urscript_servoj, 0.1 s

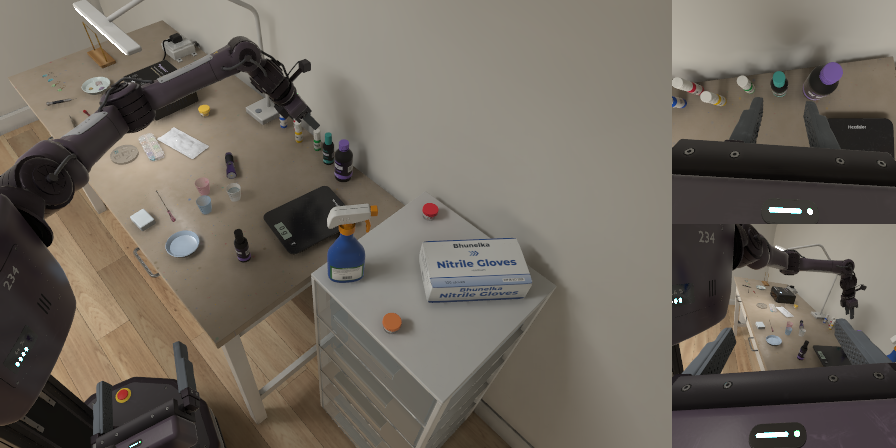R joints 44 61 -29 119 -53 62 -137, 354 -73 404, -39 92 -7, 86 39 33, 110. L joints 35 79 -16 56 -66 -20 -96, 500 744 198, 44 31 -84, 54 -84 -2, 45. Torso joints 682. Camera 634 -315 1038, -4 63 -77, 100 6 0
servoj([0.7635, 1.0722, -0.5038, 2.0682, -0.9170, 1.0747, -2.3992]) # right
rq_move(0) # right
servoj([0.6097, 1.3703, -0.2859, 0.9859, -1.1518, -0.3438, -1.6777]) # left
rq_move(152) # left
set_torso([0.682])

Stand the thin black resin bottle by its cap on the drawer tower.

servoj([0.7610, 1.0742, -0.5017, 2.0693, -0.9158, 1.0765, -2.3992]) # right
servoj([0.7247, 1.2441, -0.3368, 0.8226, -1.0564, -0.4580, -1.7326]) # left
